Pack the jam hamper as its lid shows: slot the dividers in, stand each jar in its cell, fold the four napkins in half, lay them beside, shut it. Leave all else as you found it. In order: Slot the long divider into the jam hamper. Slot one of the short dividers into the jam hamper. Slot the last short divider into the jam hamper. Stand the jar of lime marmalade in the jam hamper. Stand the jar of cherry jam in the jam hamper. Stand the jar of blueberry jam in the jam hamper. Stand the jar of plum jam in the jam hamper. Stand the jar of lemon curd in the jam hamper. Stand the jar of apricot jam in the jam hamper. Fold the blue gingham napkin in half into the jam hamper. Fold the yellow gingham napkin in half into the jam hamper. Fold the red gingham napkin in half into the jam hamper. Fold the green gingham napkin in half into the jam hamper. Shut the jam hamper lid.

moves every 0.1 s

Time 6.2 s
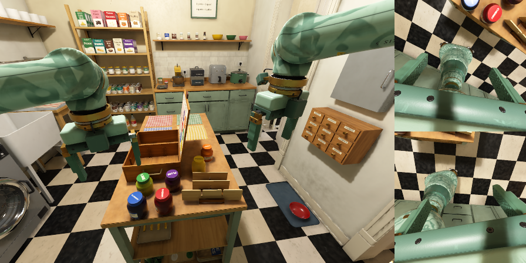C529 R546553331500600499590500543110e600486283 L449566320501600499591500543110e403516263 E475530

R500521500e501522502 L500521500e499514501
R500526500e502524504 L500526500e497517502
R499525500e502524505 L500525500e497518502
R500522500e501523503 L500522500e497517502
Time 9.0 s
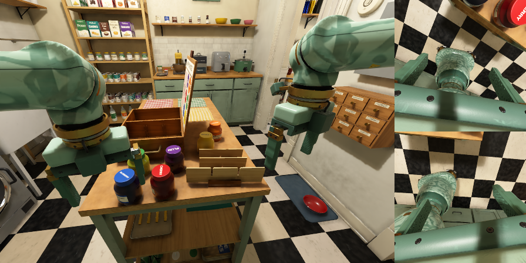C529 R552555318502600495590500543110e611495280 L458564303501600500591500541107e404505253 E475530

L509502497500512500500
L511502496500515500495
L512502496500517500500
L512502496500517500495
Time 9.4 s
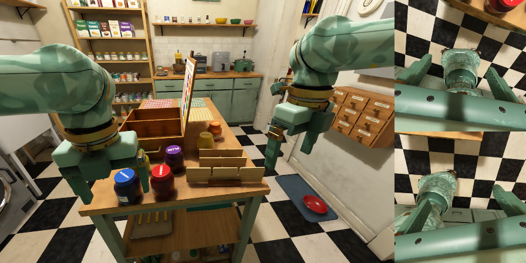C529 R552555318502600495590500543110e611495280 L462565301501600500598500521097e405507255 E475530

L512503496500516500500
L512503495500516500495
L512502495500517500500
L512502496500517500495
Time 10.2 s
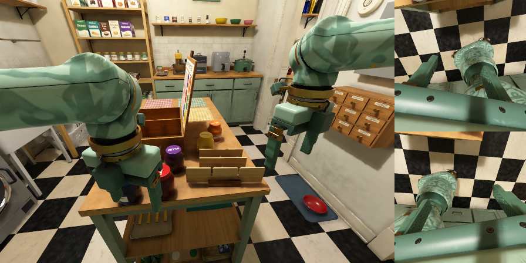C529 R552555318502600495590500543110e611495280 L472567298500600500596499473077e409512260 E475530

L512502495500517500500
L512502495500516500495
L513502496500516500500
L513502496500516500495
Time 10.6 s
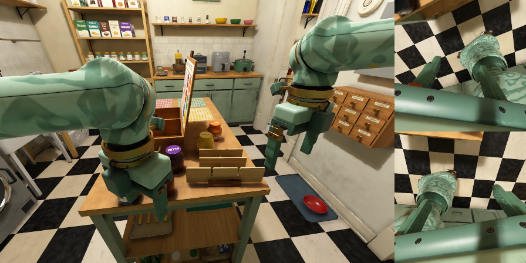C529 R552555318502600495590500543110e611495280 L477568296500600499587499450067e412514263 E475530

L512502496500517500500
L511502495500517500495
L512503495500516500500
L512503496500516500494
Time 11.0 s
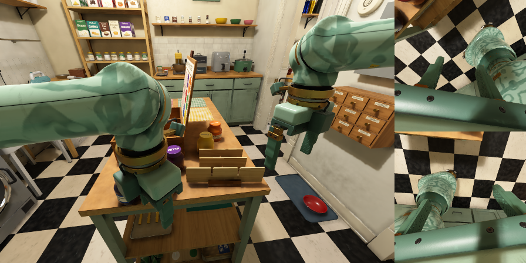C529 R552555318502600495590500543110e611495280 L482569294500600499572499431057e415517266 E475530

L512502496500516500500
L512502496500516500495
L512502496500517500500
L512502496500517500496e509510507
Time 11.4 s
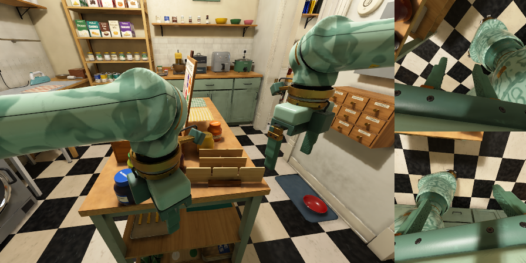C529 R552555318502600495590500543110e611495280 L487570293500600499553499415046e419520269 E475530

L512502496500515500500e507510506
L510502496501513500500e507508505
L508501497501511500500e506506504
L506501497500508500500
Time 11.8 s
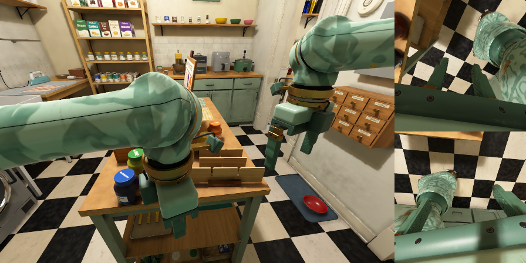C529 R552555318502600495590500543110e611495280 L491571291500600500535500406042e422523271 E475530

L503501498500504500500
L501500499500501500497
L500499499500500500497
hold
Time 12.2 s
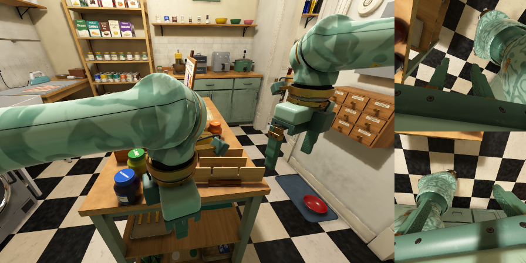C529 R552555318502600495590500543110e611495279 L492571291500600500531500405039e423524271 E475530

L500500500
hold
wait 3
B503499498
B506498495
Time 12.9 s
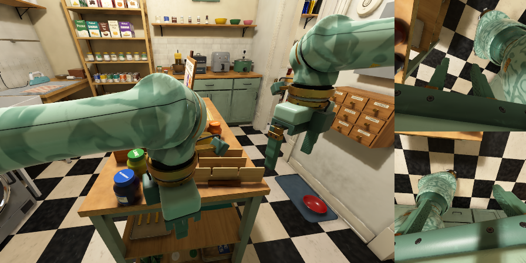C529 R552555318502600495590500543110e611495280 L492571291500600500532500405039e423524271 E475530

B509496493
B512495490
B514494488
B517493486
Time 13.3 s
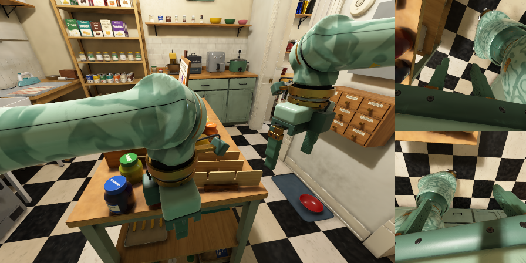C529 R553555318502600495590500543110e611495279 L492571291500600500532500405039e422524270 E475530

B520492484
B522491482
B523490481
B525490480
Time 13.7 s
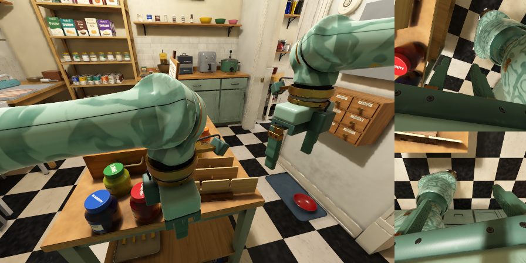C529 R552555318502600495590500543110e610495279 L492571291500600500532500405039e422524269 E475530

B526489479
B527489478
B528488477
B528488477
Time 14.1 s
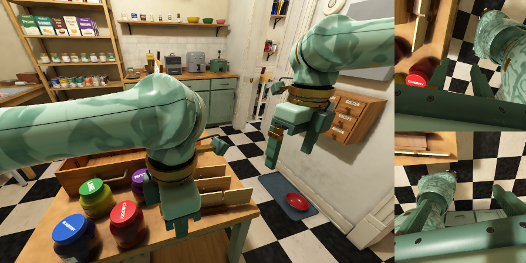C529 R553555318502600495590500543110e610495279 L492571291500600500532500405039e422524269 E475530

B528488477
B527489477
B527489478
B526489480
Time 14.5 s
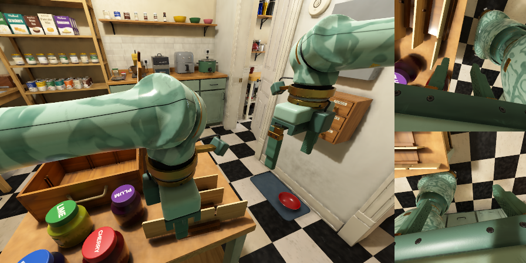C529 R552555318502600495590500543110e610495279 L492571291500600500532500405039e422524269 E475530

B524490481
B522491482
B520492483
B517493485
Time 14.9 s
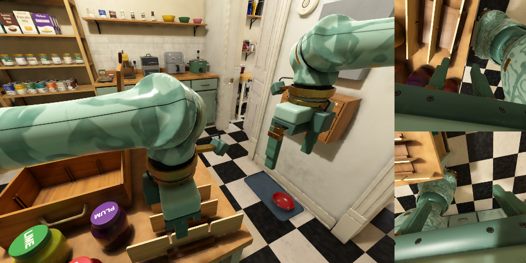C529 R552555318502600495590500543110e611495279 L492571291500600500532500405039e422524270 E475530

B515494488
B513495490
B510496492
B506497495
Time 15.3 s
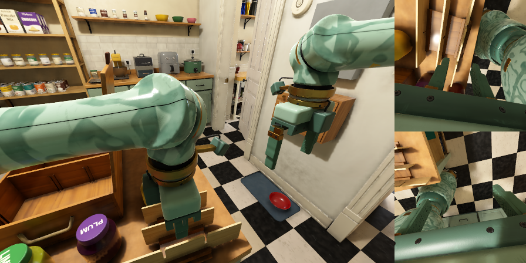C529 R553555318502600495590500543110e611495279 L492571291500600500532500405039e423524270 E475530

B503499497
hold
hold
hold
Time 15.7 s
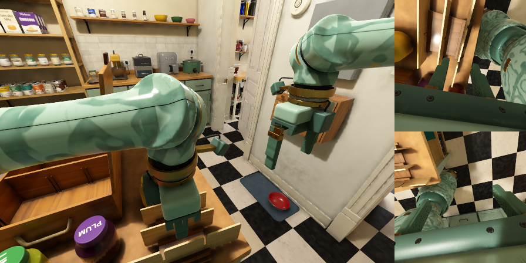C529 R553555318502600495590500543110e611495279 L492571291500600500532500405039e423524271 E475530

hold
L501506499
L502514499
L503523499
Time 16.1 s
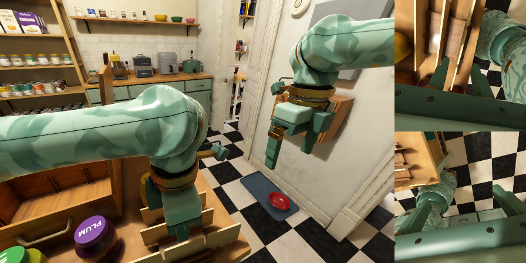C529 R552555318502600495590500543110e611495280 L493575291500600500532500405039e423526272 E475530

L503528499
L503530499
L502530499500500500493
L501530499e501526503
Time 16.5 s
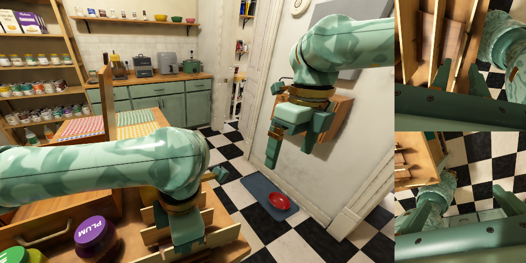C529 R552555318502600495590500543110e611495279 L494586291500600500532500405032e423534273 E475530

L501529500
L500524500
L500516499
L500508499
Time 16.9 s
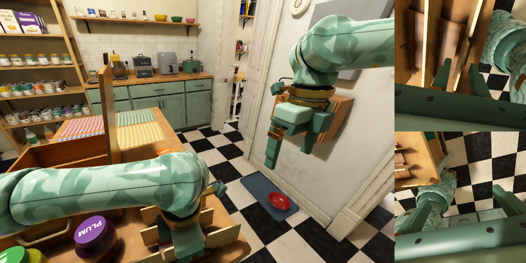C529 R552555318502600495590500543110e611495280 L494596291500600500532500405032e423543274 E475530

L500502499500500500497
hold
hold
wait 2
L500500501501500500491
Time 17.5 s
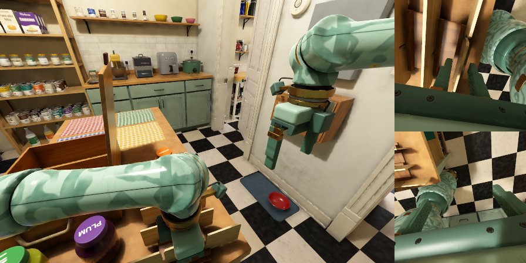C529 R552555318502600495590500543110e611495280 L494597291500600500532500405029e423544274 E475530

L499500502
hold
hold
hold
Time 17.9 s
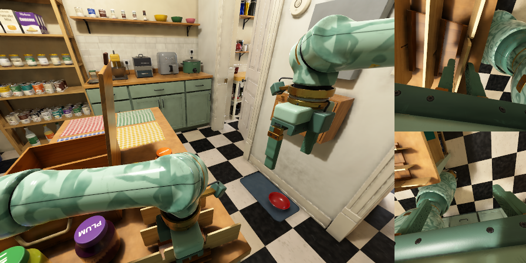C529 R552555318502600495590500543110e611495280 L494597291500600500532500405020e423544274 E475530

L501499499500501500480
hold
hold
hold
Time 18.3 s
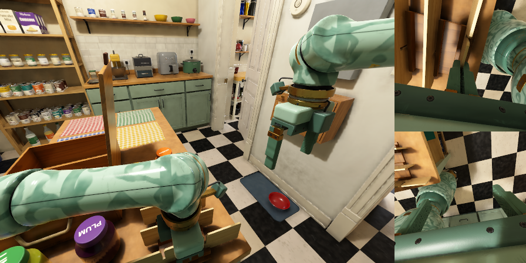C529 R552555318502600495590500543110e611495280 L494597291500600500531500405003e423544274 E475530

hold
hold
hold
L500489500
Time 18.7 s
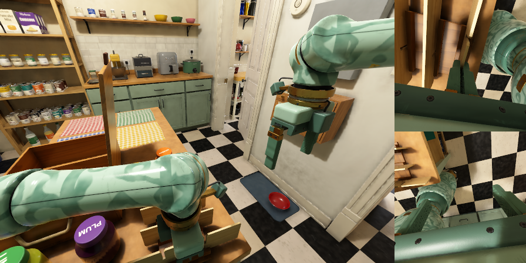C529 R552555318502600495590500543110e611495280 L494597291500600500531500405003e423544274 E475530

L500478500
L500466499
L500458499500499500500e502470498
L498455499
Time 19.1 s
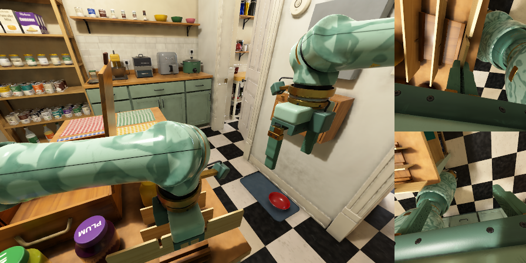C529 R553555318502600495590500543110e611495279 L494581291500600500532500405003e423533273 E475530

L494457499
L482466497500499501500
L469478495
L459489495499498500500
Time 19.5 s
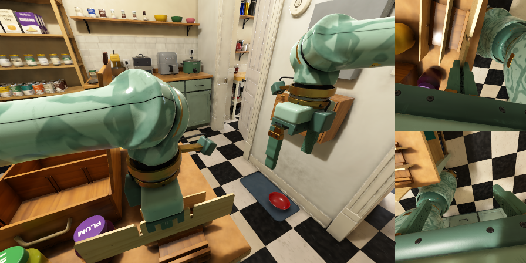C529 R553555318502600495590500543110e611495279 L485569290500600501533501405003e417522269 E475530

L455496495499498500500e462504482
L455499494499498500500
L455500494500498501500
L455500494500498501500
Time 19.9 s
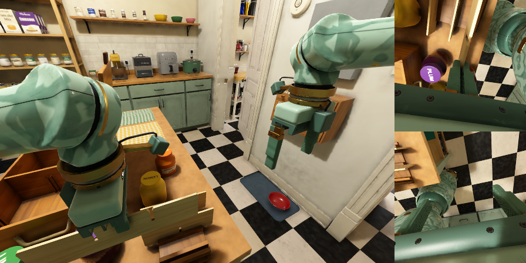C529 R553555318502600495590500543110e611495279 L466568288500600501536501407003e402524260 E475530

L454500493500498501500
L454499493499498500500e470508473
L455499494499498500500
L455500495500498501500
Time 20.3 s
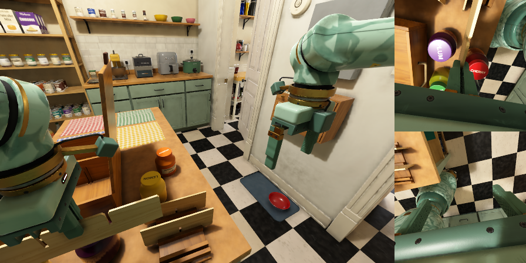C529 R553555318502600495590500543110e611495279 L447568286500600500538500408003e388527248 E475530

L454500494500498501500
L454500494499498501500
L455500494499498501500
L455499497500498500500
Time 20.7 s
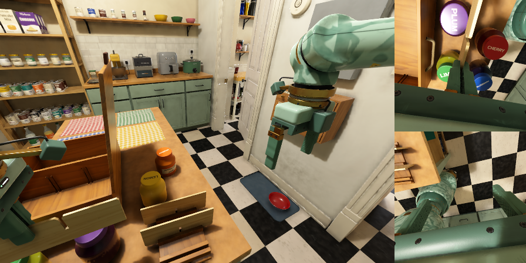C529 R553555318502600495590500543110e611495279 L428568284500600500541500409003e379529235 E475530

L457499503500498500500
L463499516e496508494
L471500529500499501500e503509510
L478500538
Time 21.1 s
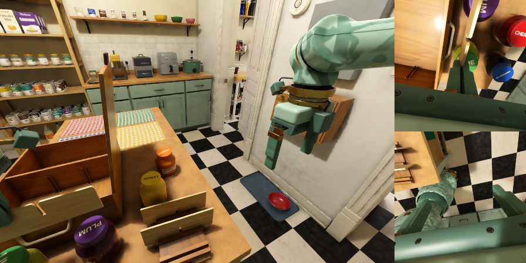C529 R552555318502600495590500543110e611495280 L414568290501600500542499409003e376533232 E475530

L481500541
L482499542
L483500541
L485500539
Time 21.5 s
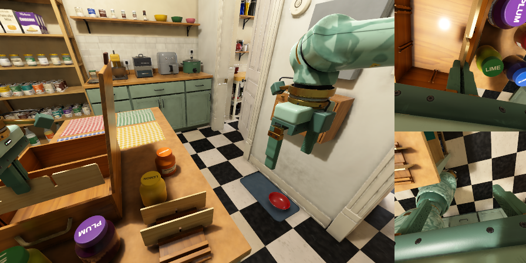C529 R553555318502600495590500543110e611495279 L406568309501600499542499409003e382534242 E475530

L487500535
L489500528
L492500521
L496500511
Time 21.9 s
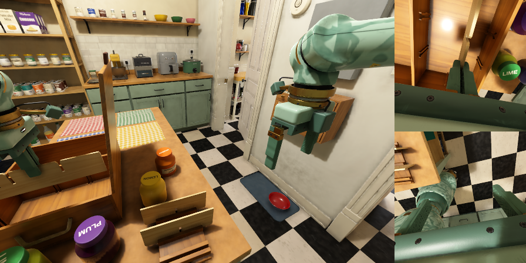C529 R553555318502600495590500543110e611495279 L401568320500600500542500409003e389535251 E475530

hold
hold
hold
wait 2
L501499501
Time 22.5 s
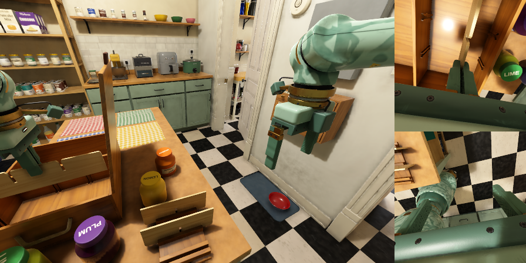C529 R553555318502600495590500543110e611495279 L401568320500600500542500409003e390535252 E475530

hold
hold
hold
L499501501
